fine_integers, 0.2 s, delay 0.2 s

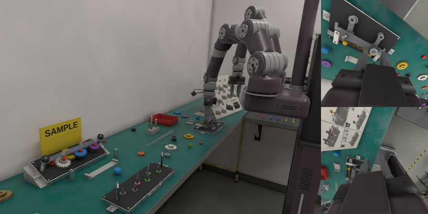R 276 -360 177, 0 0 -100, -89 -46 0, 31. L 361 -83 80, 0 0 -100, -32 95 0, 39. Base. Camera -49 1174 450, 48 -84 -24, -86 -51 4
27632,-35959,17683,-26859,16285,-54,3119,36099,-8343,8028,-5059,30988,38,3866,0,0,0

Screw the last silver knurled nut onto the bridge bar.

27613,-35911,17711,-26857,16286,-58,3119,36741,1999,9392,-13219,28478,-3,3866,-4,-22,0
